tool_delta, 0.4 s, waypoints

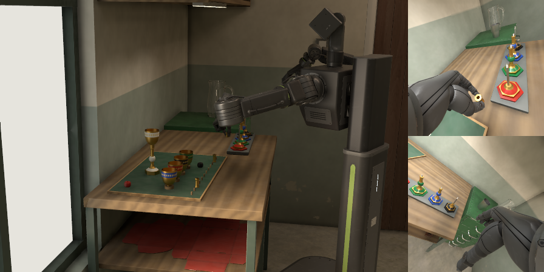R 450 365 2627, 0 100 0, -90 0 43, 81, tips 13 -10 103, 18 89 104, 3 90 105, -11 90 102, -24 88 86. L 109 529 2266, 27 94 20, 59 0 -81, 3, tips 13 -28 104, 13 -50 105, 6 -38 53, -9 -35 47, -18 -35 43. Base. Camera 1394, 0 23 97, 100 -1 0

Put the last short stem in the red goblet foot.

R499500500t500500500 L599469487488500534497t501489497i502510496m500500500r500500500l500500500 B500500500
